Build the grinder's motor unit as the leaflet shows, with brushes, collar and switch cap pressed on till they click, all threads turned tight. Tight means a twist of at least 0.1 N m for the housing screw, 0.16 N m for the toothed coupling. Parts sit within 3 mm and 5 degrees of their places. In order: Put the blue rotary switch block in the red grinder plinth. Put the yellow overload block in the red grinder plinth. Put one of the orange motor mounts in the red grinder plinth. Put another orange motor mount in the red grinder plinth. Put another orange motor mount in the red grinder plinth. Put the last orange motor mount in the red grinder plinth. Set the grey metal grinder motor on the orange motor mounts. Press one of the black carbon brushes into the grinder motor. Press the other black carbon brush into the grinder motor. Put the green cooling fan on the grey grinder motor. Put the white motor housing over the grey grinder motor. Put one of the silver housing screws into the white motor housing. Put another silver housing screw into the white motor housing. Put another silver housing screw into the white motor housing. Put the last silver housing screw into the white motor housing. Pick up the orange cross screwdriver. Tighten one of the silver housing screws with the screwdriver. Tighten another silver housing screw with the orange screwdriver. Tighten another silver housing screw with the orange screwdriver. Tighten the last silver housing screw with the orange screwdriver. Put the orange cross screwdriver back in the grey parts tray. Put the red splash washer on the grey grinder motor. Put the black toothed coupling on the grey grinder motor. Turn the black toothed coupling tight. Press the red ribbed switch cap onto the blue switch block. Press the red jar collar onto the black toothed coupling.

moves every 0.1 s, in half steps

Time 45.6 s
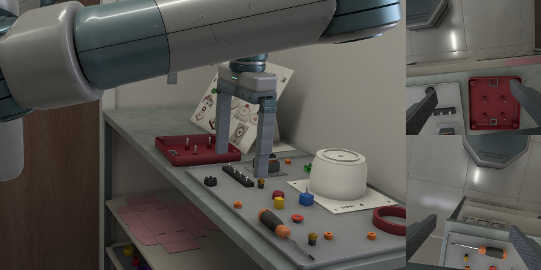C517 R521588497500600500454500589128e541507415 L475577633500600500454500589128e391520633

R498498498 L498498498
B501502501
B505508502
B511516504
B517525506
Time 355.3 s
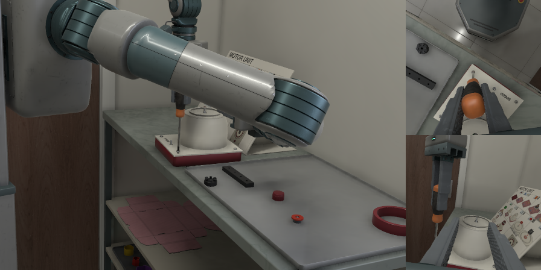C517 R522591622458505591591500542050e540558482 L489594637500600500410500543028e444470682

hold
L498508500500546500500
L498508498500590500500e505538540
L498508500498626500500e505554552
L498508500498640500500e504558554
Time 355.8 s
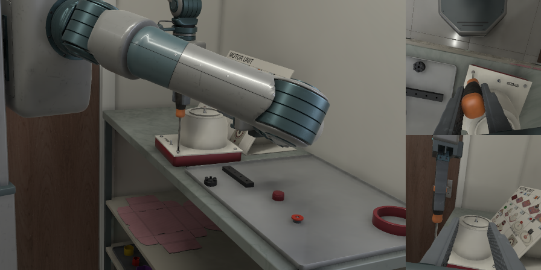C517 R522591622458505591591500542050e540558482 L489594637500600501437499577028e444473685

L496508499498646500500e504562554
L496508499498648500500e508562546
L496508497500650500500e506558546
L494508497500650500500e507558540
L494508497500650500500e505556538
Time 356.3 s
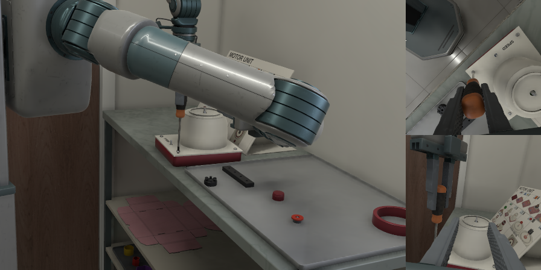C517 R522591622458505591591500542050e540558481 L489594636500600501530499595028e445483694

L494508499500648500500e506554536
L492508499500648500500e504552531
L492508501500648500500e504552531
L494508501500650502500e505552527
L496508501500650502500e503548527
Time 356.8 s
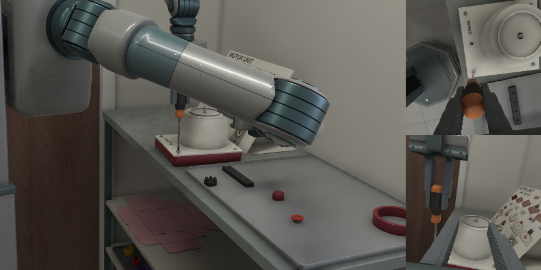C517 R522591622458505591591500542050e540558481 L489594636501600500596499527028e445491700

L495508503500650502500e504548523
L491508502500648500500e502544523
L493508503500648500500e502544521
L493508503500650500500e500542522
L493508505500650500500e501542518
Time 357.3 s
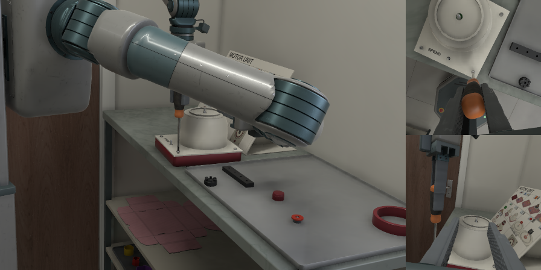C517 R522591622458505591591500542050e540558481 L488594636500600500575500434028e445498703

L495508505500650500500e501540516
L495508505500648500500e498540520
L495508505500648500500e501540514
L497508506500648500500e501540514
L497506506500640500500e499534514
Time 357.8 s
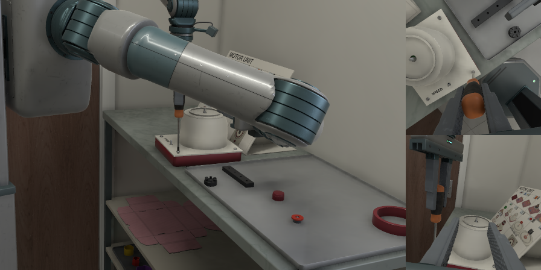C517 R522591622458505591591500542050e540558481 L488594636501600500486500401028e445504706

L497498504500592500500
L498490502500530500500
L496488499500458500500
L496488499500404500500e497478495
L496492497500370500500e500472490
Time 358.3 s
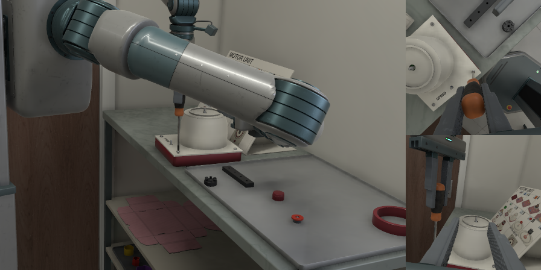C517 R522591622458505591591500542050e540558481 L488593637500600500490500401028e444504707

L496496497500354500500e501468486
L499498496500348500500
L498498498500348500500e501468484
L501498496500346500500
L500498500500346500500e499462484
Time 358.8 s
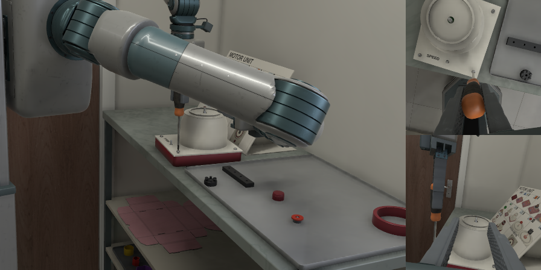C517 R522591622458505591591500542050e540558481 L488593636500600500580500439028e444498703

L500498498500346500500
L500498500500346500500e500462480
L500498500500348500500
L500498502500348500500e498460477
L500498502500346500500
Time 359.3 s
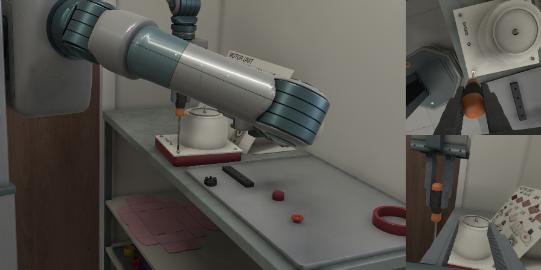C517 R522591622458505591591500542050e540558481 L489593636500600500593500538028e444490699

L500498502500346500500e499456471
L500498502500346500500
L499498504500346500500e498454465
L499496504500346500500
L497498504500346500500e497450459
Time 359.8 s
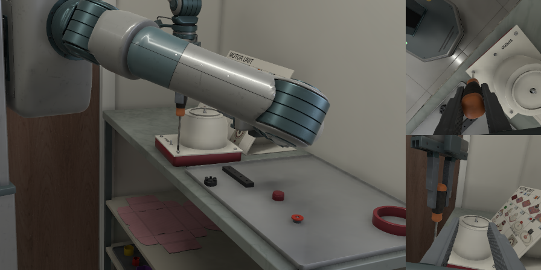C517 R522591622458505591591500542050e540558481 L489593636500600500514500599028e444481693

L497498504500348500500
L497498504500348500500e499448451
L495498503500348500500
L495498505500352500500
L495506503500386500500
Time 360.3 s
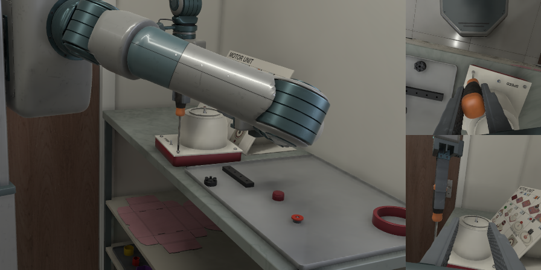C517 R522591622458505591591500542050e540558481 L489593637500600500423500563028e443471683

L493512503500428498500
L494514501e512504492
L496508501500486500500e508508501
Le509512506
hold
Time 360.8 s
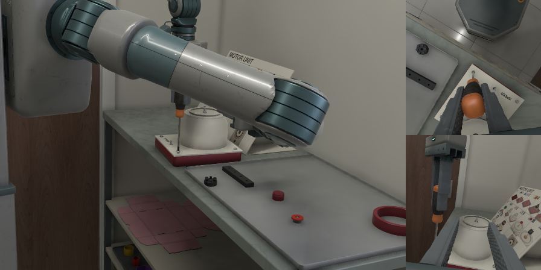C517 R522591622458505591591500542050e540558482 L489594637500600500410500544028e444468680

hold
hold
L498506500500544500500
L498506500500590500500
L498506498500626500500e506556554
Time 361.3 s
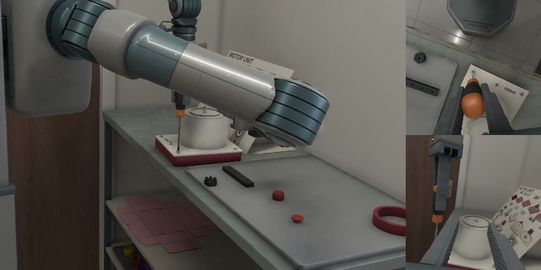C517 R522591621458505591591500542050e540558482 L489594637500600500424500565028e444471682

L498506498500640500500
L496506497500646500500e504558554
L496506497500648500500
L494506497500650500500e506558546
L494506499500650500500
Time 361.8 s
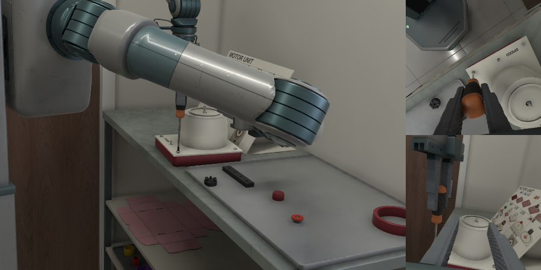C517 R522591622458505591591500542050e540558481 L489594636501600501511499599028e445480692

L498506502498650502500e505554538
L496506499500648502500
L496506499500648502500
L494506499500648500500e505552529
L492506501500650500500
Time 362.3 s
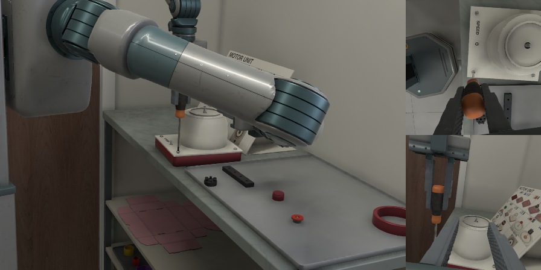C517 R522591622458505591591500542050e540558481 L489594636500600500589500545028e445489698

L493506503498650500500e499546528
L492506501500650500500
L493506503500648500500
L493506503500648500500e502542521
L493506503500648500500
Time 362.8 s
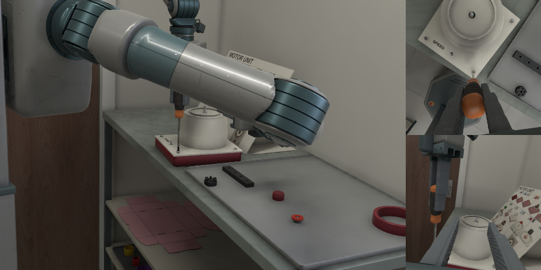C517 R522591622458505591591500542050e540558481 L488594636500600500586500449028e445497702

L493506505500650500500e501538516
L495506505500650500500
L495506505500650500500
L495506505500650500500e501538514
L497506506500648500500
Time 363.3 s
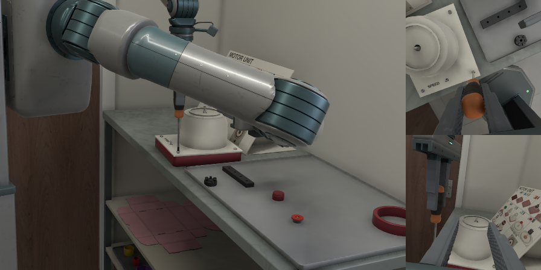C517 R522591622458505591591500542050e540558481 L488594636501600500504500400028e445503706

L497504506500640500500
L497496504500590500500
L498488502500528500500e498500502
L496486499500456500500e499482492
L496486499500404500500e498472489
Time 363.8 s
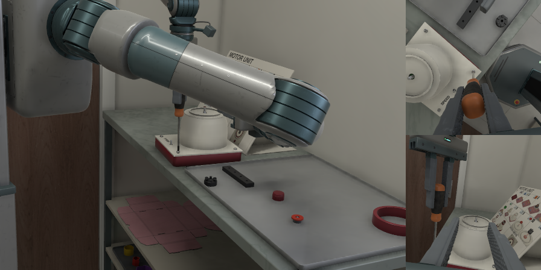C517 R522591622458505591591500542050e540558481 L488593637500600500473500404028e444505707

L496492497500370500500e500470488
L497496495500356500500e503472486
L498498498500350500500e503470484
L498498498500348500500
L500498498500346500500e499464486
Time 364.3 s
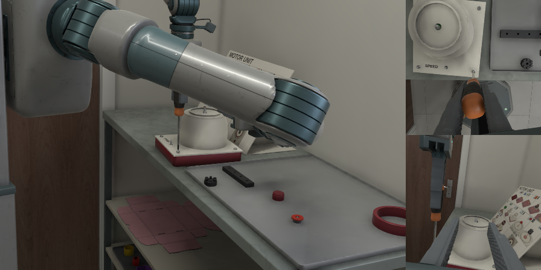C517 R522591622458505591591500542050e540558481 L488593636500600500564500423028e444499704

L500498498500346500500
L500498498500346500500e500462480
L500498498500346500500
L500498500500346500500e500460478
L500498502500346500500
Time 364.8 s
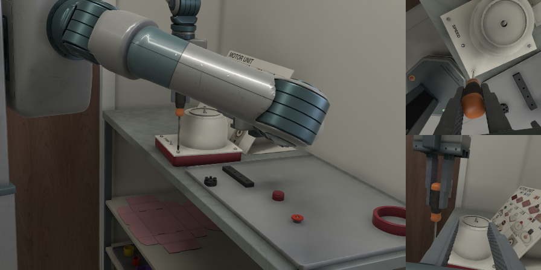C517 R522591622458505591591500542050e540558481 L489593636500600500599500517028e444491700

L500498502500346500500e499456473
L500498502500348500500
L500496502500348500500e498454465
L500498502500346500500
L499498504500346500500e497450461
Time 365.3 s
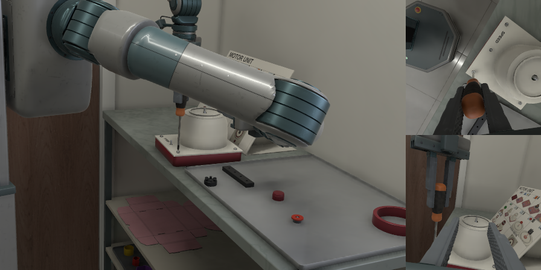C517 R522591622458505591591500542050e540558481 L489593636500600500535500594028e444482694

L497498504500346500500
L497498504500346500500
L497496504500348500500e499448449
L497498504500348500500
L493498503500354498500
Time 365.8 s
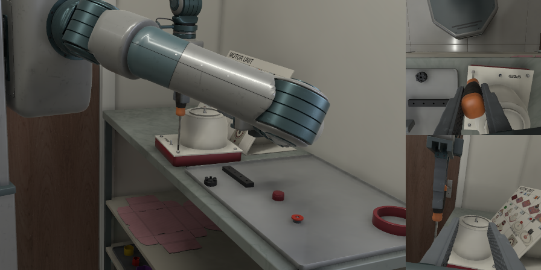C517 R522591622458505591591500542050e540558481 L489593637500600500437500578028e443472684

L493508503500388498500
L495514503500428500500
L497514504500464500500e511506494
L498508502
hold
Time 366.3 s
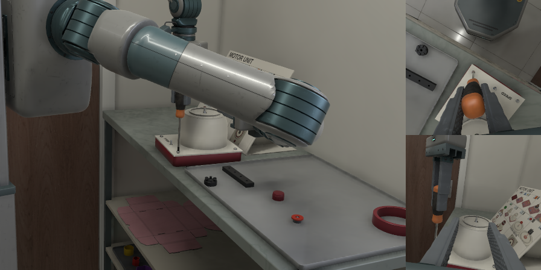C517 R522591622458505591591500542050e540558482 L489594637500600500411500545028e444468679

hold
hold
hold
L498506500500544500500
L498506500500590500500
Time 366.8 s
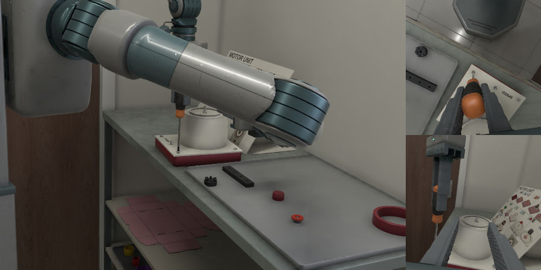C517 R522591621458505591591500542050e540558482 L489594637500600500415500553028e444468679

L498506498500626500500e506556558
L498506502498640500500
L496506501498646500500e504560556
L496506497500648500500
L496506497500648500500
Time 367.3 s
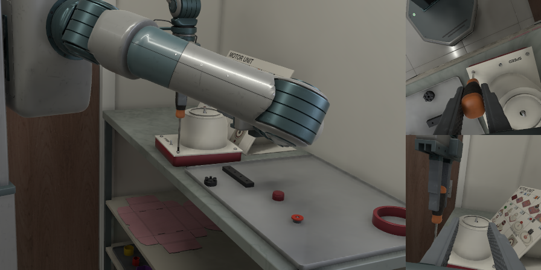C517 R522591622458505591591500542050e540558482 L489594636500600500493500600028e444478690

L496506497500648500500e507556540
L494506499500650500500
L494506499500650500500
L494506499500650500500e504552535
L494504499500648500500
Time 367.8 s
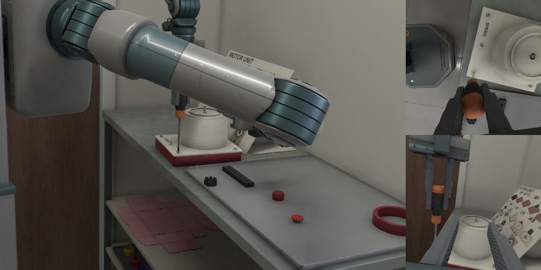C517 R522591622458505591591500542050e540558481 L489594636500600500580499560028e445487697

L492504501500648500500e503548527
L494504501500648500500e503546527
L493504503500650500500
L493504503500650500500e502544523
L493504503500650500500
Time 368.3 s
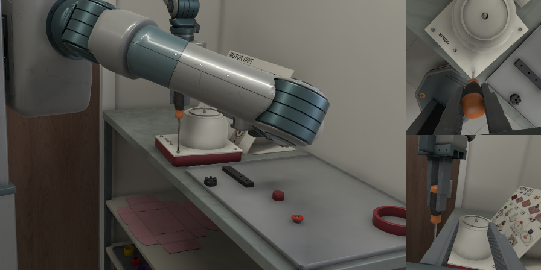C517 R522591622458505591591500542050e540558481 L488594636501600500594500466028e445494701

L493504503500650500500e501540518
L495504505500648500500
L495504505500648500500e501538516
L495504505500648500500
L497504506500650500500e501536514
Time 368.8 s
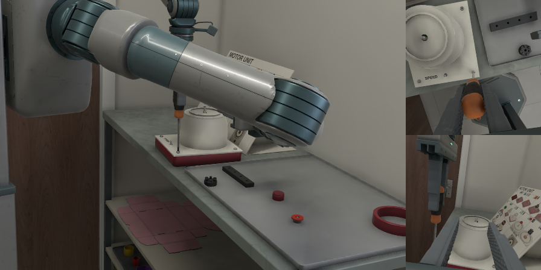C517 R522591622458505591591500542050e540558481 L488594636500600500523500403028e445501705

L497504506500650500500
L497502504500640500500
L497494504500590500500
L498488502500528500500e498498500
L496486499500456500500e497480495
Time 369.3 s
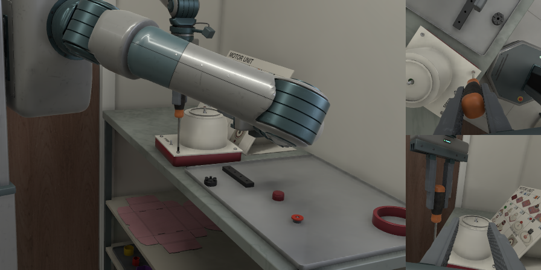C517 R522591622458505591591500542050e540558481 L488594637500600500461500408028e444505707

L496486499500404500500e498470489
L495492495500370500500e500470488
L496496497500356500500e503472484
L496498497500350500500
L498498498500348500500e504468480
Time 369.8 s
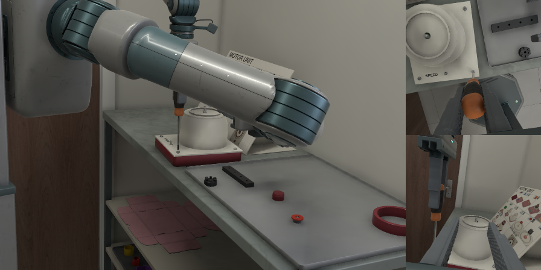C517 R522591622458505591591500542050e540558481 L488593636500600500546500411028e444499705

L498498498500346500500
L500498498500346500500e502462478
L500498498500346500500
L500498498500346500500e500460476
L500498498500346500500
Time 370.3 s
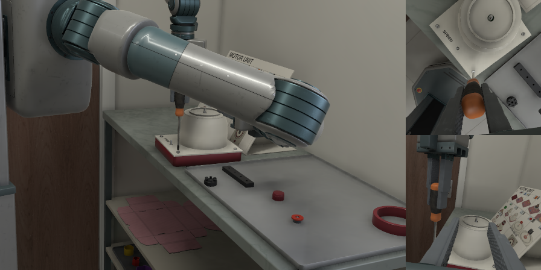C517 R522591622458505591591500542050e540558481 L489593636500600500600500495028e444492700

L500498502500346500500e501460474
L500496502500348500500
L500498502500348500500e500456469
L502498502500348500500
L500498502500346500500e499452461
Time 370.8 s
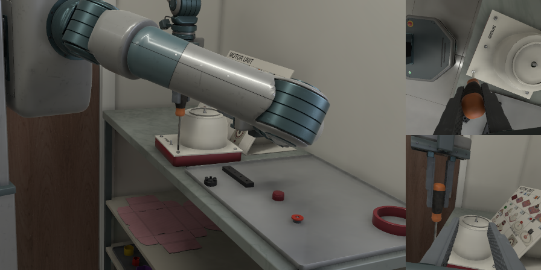C517 R522591622458505591591500542050e540558481 L489593636500600500555500584028e444483695

L499496504500346500500
L497496504500346500500e498446455
L497498504500346500500
L497498504500346500500e500446445
L497498506500346500500
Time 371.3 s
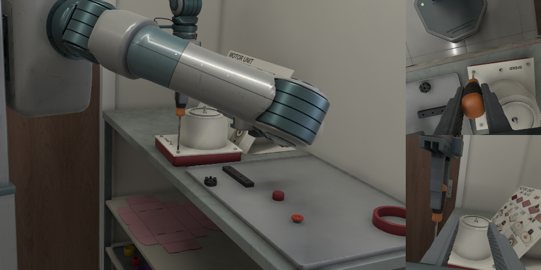C517 R522591622458505591591500542050e540558481 L489593637500600500455500589028e444473686

L497498506500354500500e499448437
L493508503500388498500e504468454
L494516501500428498500e511490474
L494516501
hold
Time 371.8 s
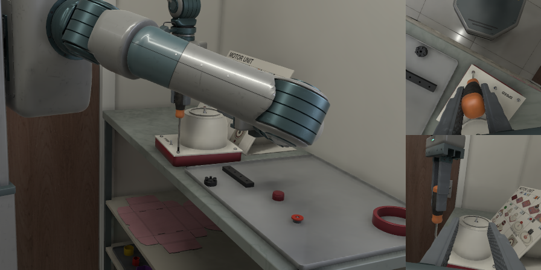C517 R522591622458505591591500542050e540558481 L489595637500600500412500547028e444466677

hold
hold
hold
L498506502500544500500
L498506500500588500500e507542542
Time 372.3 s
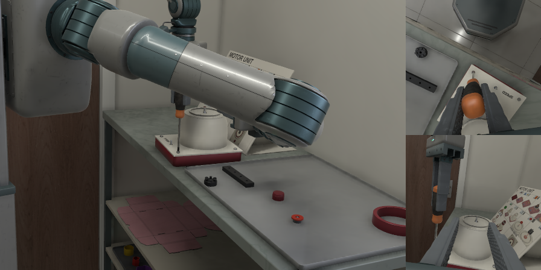C517 R522591621458505591591500542050e540558482 L489595637500600500416500554028e444467678

L498506500500626500500
L498506500500640500500
L498506498500646500500e508564558
L496506497500648500500
L496506497500650500500e508558546
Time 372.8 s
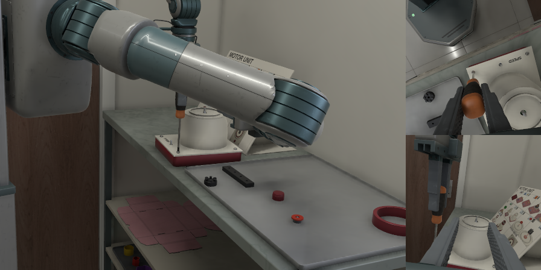C517 R522591622458505591591500542050e540558481 L489595636500600500494500600028e444477688

L496506497500650500500
L494506499500648500500e507556540
L494506499500648500500
L494506499500648500500e504554535
L496506499500650502500
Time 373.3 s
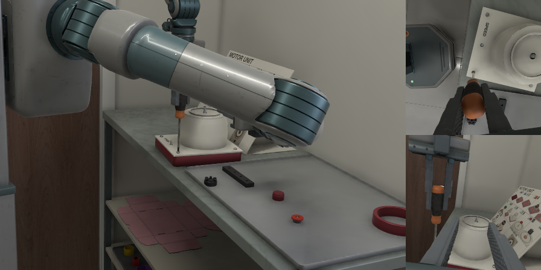C517 R522591622458505591591500542050e540558481 L489595636501600501580499560028e445486696

L496506499500650502500e505550529
L496506501500650502500
L493506503498648500500e499544528
L493506505498648500500
L493506505498648500500
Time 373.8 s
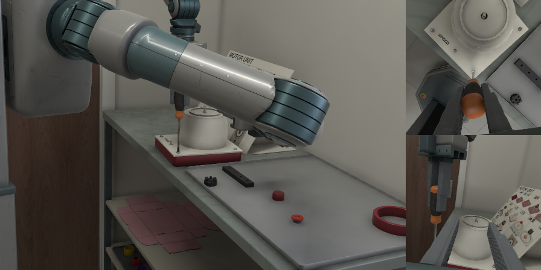C517 R522591622458505591591500542050e540558481 L488595636500600500594500466028e445494701

L493506503500650500500e500540522
L493506503500650500500
L495506503500650500500
L495504503500650500500e501538516
L495504505500648500500
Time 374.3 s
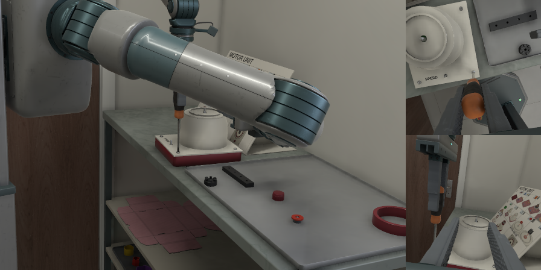C517 R522591622458505591591500542050e540558481 L488595636500600500522500402028e445500704

L495504505500648500500e499532514
L497504504500640500500
L497496504500590500500
L496488501500528500500
L496486499500456500500e496486499
